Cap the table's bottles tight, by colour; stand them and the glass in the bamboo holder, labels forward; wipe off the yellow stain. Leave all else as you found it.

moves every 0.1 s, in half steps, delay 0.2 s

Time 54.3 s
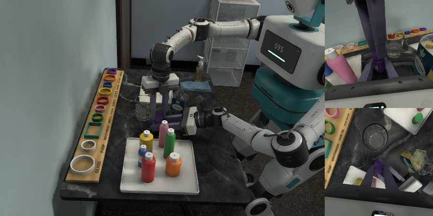C534 R507658471501600500597499525033e544589536 L502668472408534519521500598037e598623395

R500506500500610500500
R500506500500610500500
R500506500501610501500
R500506500500610500500
R500506500500610500500e499496499
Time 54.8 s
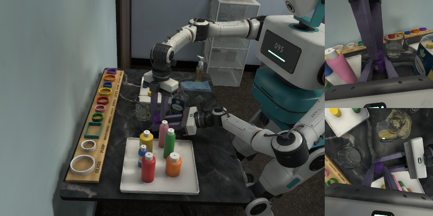C534 R507658471500600499571499429033e544589537 L502668472408534519521500598037e598623395

R500506500500610500500
R500506500500610500500
R500506500500610500500
R500506500501610499500
R499506501501608499500e500496494
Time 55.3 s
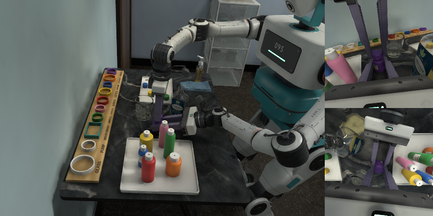C534 R507658471500600499475499403033e544590537 L502668472408534519521500598037e598623395

R499506501500608500500
R500506500500608500500
R500506500500600500500
R500506500500588500500
R500506500500568500500
